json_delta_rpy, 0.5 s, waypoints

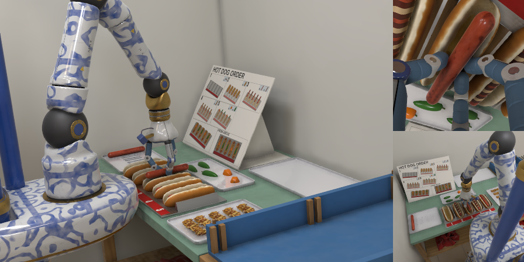R 355 105 56, 0 -1 -100, -1 100 -1, 17, tips 0 -21 146, 10 10 143, -10 10 143. Base. Camera -300 -1544 609, 41 88 -24, 89 -44 -9

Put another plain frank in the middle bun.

{"arm": {"position": {"x": 0.0, "y": 0.0, "z": -1.0}, "rotation": {"roll": 0.0, "pitch": -0.1, "yaw": 0.0}, "grip": 0.31, "thumb": {"thumb_x": 0.0, "thumb_y": -9.8, "thumb_z": 0.3}, "index": {"index_x": 17.1, "index_y": 5.3, "index_z": 3.5}, "middle": {"middle_x": -17.6, "middle_y": 5.4, "middle_z": 3.8}}, "base": {"forward": 0.0, "left": 0.2, "turn_left": 0.0}}
